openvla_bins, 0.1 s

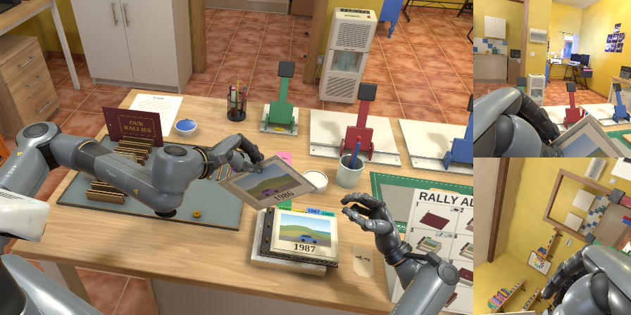R 259 111 829, -93 -37 -7, 26 -74 62, 13, tips 17 32 124, 25 62 125, 6 61 125, -13 40 66. L 48 18 818, 73 47 50, -15 82 -55, 0, tips 16 -39 123, 24 -55 125, 6 -54 124, -14 -42 56. Base. Camera 870, 3 -76 -65

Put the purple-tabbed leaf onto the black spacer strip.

128 128 128 128 128 128 35 128 128 128 128 128 128 128 128 128 128 128 128 135 132 126 128 130 127 0 128 128 128 128 128 128 128 128 128 128 128 128 128 128 128
